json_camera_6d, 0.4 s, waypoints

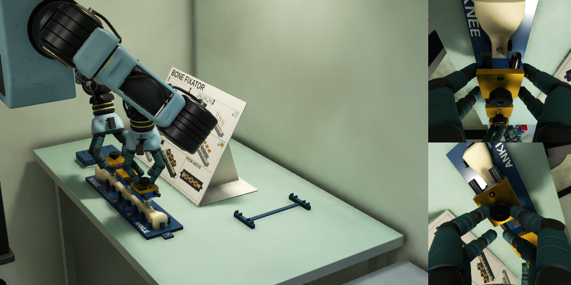R -174 83 1636, 0 90 44, -100 1 -1, 21, tips 19 -18 131, 19 19 131, -19 12 129, -19 -12 129. L -274 53 1778, 19 98 8, 85 -20 49, 47, tips 19 32 131, 19 -31 130, -19 -31 130, -19 32 131. Base. Camera 795, 0 -93 -37
{"right": {"position": [-0.174, 0.083, 1.636], "rotation": [0.014, 0.443, -0.896, -1.000, 0.006, -0.012], "gripper": 0.021, "thumb": [0.019, -0.018, 0.131], "index": [0.019, 0.019, 0.131], "middle": [-0.019, 0.012, 0.129], "ring": [-0.019, -0.012, 0.129]}, "left": {"position": [-0.274, 0.053, 1.778], "rotation": [-0.493, 0.019, 0.870, 0.849, -0.205, 0.486], "gripper": 0.047, "thumb": [0.019, 0.032, 0.131], "index": [0.019, -0.031, 0.130], "middle": [-0.019, -0.031, 0.130], "ring": [-0.019, 0.032, 0.131]}, "base": [0.000, 0.000, 0.000]}

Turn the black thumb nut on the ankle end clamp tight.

{"right": {"position": [-0.160, 0.086, 1.629], "rotation": [-0.752, 0.319, -0.577, -0.656, -0.277, 0.702], "gripper": 0.006, "thumb": [0.018, -0.012, 0.129], "index": [0.018, 0.010, 0.128], "middle": [-0.019, 0.013, 0.128], "ring": [-0.019, -0.013, 0.129]}, "left": {"position": [-0.274, 0.053, 1.779], "rotation": [-0.486, 0.022, 0.874, 0.854, -0.201, 0.480], "gripper": 0.030, "thumb": [0.019, 0.022, 0.129], "index": [0.019, -0.015, 0.127], "middle": [-0.019, -0.016, 0.127], "ring": [-0.019, 0.015, 0.127]}, "base": [0.000, 0.000, 0.000]}
